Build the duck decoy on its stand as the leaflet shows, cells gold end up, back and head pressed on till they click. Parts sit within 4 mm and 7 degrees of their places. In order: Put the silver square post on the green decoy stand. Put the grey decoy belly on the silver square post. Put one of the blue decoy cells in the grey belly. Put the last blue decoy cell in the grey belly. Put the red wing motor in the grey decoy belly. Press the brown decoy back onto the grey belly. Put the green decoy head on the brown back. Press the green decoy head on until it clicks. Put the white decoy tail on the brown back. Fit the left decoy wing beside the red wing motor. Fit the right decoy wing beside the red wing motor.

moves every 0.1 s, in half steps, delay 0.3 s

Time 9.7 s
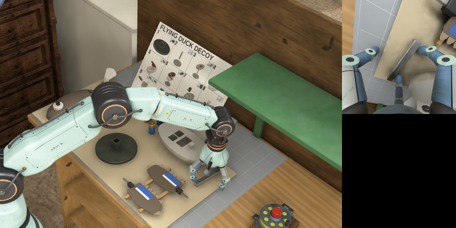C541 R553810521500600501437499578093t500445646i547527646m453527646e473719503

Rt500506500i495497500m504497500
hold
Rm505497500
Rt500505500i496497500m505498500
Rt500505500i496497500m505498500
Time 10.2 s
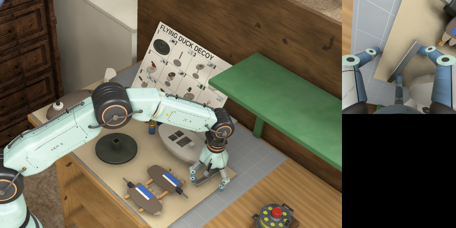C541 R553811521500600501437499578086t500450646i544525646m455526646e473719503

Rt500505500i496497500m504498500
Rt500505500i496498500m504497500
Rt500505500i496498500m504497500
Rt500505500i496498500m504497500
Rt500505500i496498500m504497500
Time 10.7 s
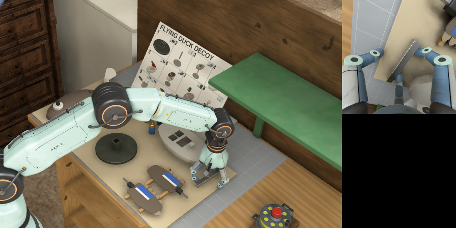C541 R553811521500600501437499578074t500457646i539522646m459524646e473719503

Rt500505500i496497500m504498500
Rt500505500i496497500m504498500
Rt500505500i496497500m500501500
Rt500505500i496498500m499501500
Rt500505500i496498500
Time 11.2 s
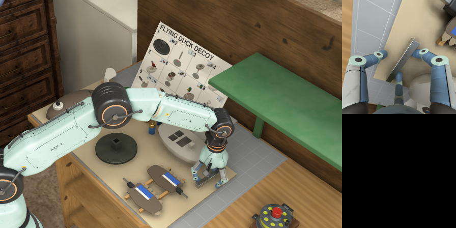C541 R553811521500600501437499578062t500465646i533519647m463521647e473719503

Rt500505500i496498500m499500500
Rt500505500i496497500
Rt500505500i496497500
Rt500505500i496497500
Rt500505500i495498500
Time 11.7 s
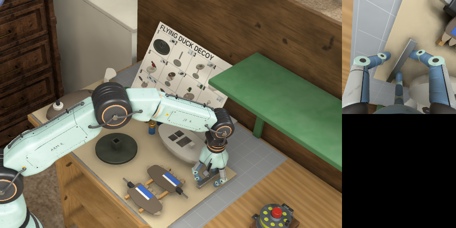C541 R553811521500600501437499578053t500472646i528516647m462522646e473719503

Rt500505500i495498500
Rt500505500i495497500
Rt500505500i495497500
Rt500505500i494497499
Rt500505500i494497499
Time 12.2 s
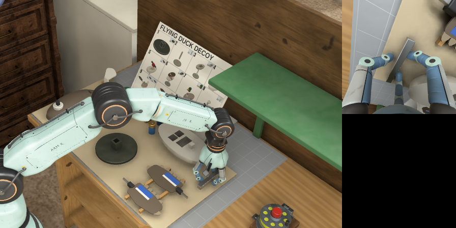C541 R553811521500600501437499578044t500480646i523514647m462522646e473719503

Rt500505500i494497499
Rt500502499i496497498m504498500
Rt500508496i490492495m512493498
Rt500514492i484488490m520489495
Rt500516491i483487489m517489494
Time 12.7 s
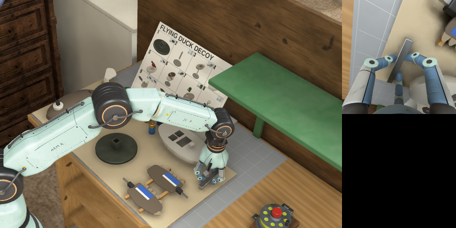C541 R553811521500600500437499578037t500485647i518512647m462522646e473719503

Rt500519491i484485490m510491497
Ri488483491m502494499
Rt500517492i491481492m499495501
Ri492479492m499495500
Ri493478491
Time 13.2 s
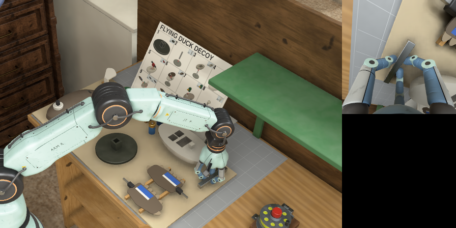C541 R553811521500600501437499578020t500487646i510513644m479515643e473719503

R500500500
R500494500t501518490i494477490m499495499
R498486501t501518490i494477491m498495500
R491470499501504504500
R483456500503508508500
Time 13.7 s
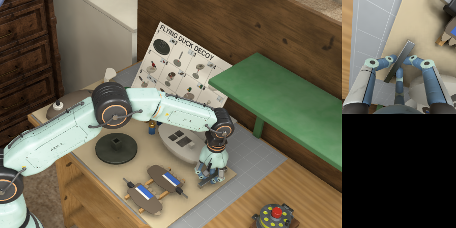C541 R553810521500600501437499578021t500486647i510512645m478514644e473719503

R462438501506514517500t501519490m497494500
R441426500508522527500
R423418500509528537500t501519489
R411414502511532543500
R410412505510534545500t501520489m497494499
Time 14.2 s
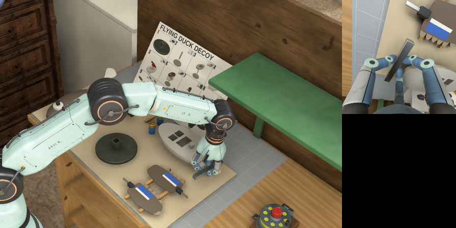C541 R545797522488599505447489584021t500486647i511511645m477514644e470713501

R413414506508534546500
R416414509506532547500t501520489i494479491m497494500
R417414513504532547500t501520489m497494500
R419424517505532549500t501520489m497494500
R420440520506532551500t501520488
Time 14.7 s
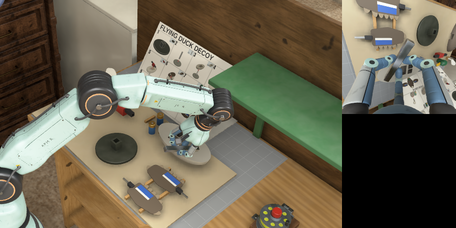C541 R520773524455586523484467593022t500485647i510511645m476513644e464704497

R422474526505530554500t502521488
R420506533503530556500t502521488m497494499
R423536541502530559500t502521489
R425554546501530561500t502521489
R431560550501530561500t502521489m497494500
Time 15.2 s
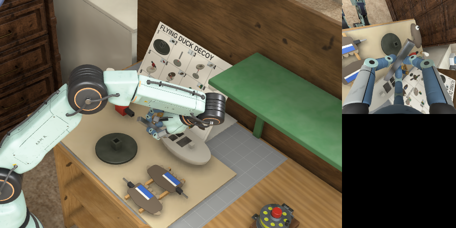C541 R497761532430557543528466590022t500485647i510511645m475513645e459699495

R434560554503528561500t502521488
R439560554503524556500t502521488i494480492m497494500
R447554549501520551500t502521488
R462538537501514538500t502521488
R475524524502510523500t502521488
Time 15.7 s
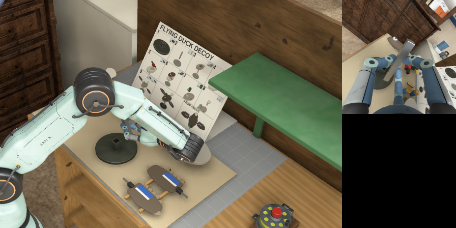C541 R479775547424513564563489577023t500485647i510511645m474513645e465706500

R487512511500506511500t502521488
Rt502521488
Rt502521488
Rt501521488
Rt501521488m498493499
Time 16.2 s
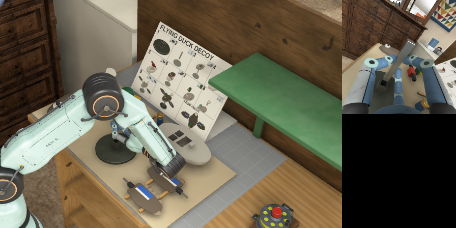C541 R473781553429498570570502572023t500485647i510511645m474513645e468711503

R501502502499498498500t501521488i495480492
R501504502496498495500t501521488
R501506502493498492500t501521488
R501508502493496492500t501521488
R501512502494498494500t501521488
R500514500497500497500t501521488
R500518500t501521488
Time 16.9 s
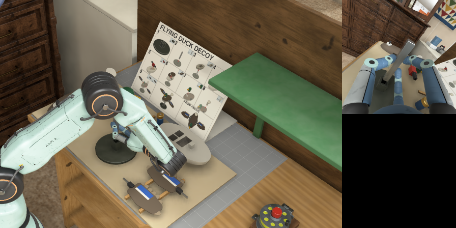C541 R473782553427504568568502573023t500485647i510511645m474512645e467710503

R500524500t501521488
R500528500t501521488
R500530500t501521488
R500526500t501521488
R500520500t501521488
